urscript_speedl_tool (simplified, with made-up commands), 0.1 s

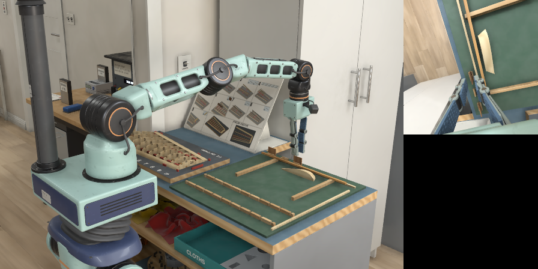R 333 630 1676, 5 100 4, -75 6 -66, 21. Base. Camera 701, 0 33 95, 100 1 0

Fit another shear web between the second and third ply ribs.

speedl(in_tool([0.002, 0.006, 0.077, 0.00, 0.00, 0.00]), a=5)
rq_move(216)
set_base([0.000, 0.000, 0.00])
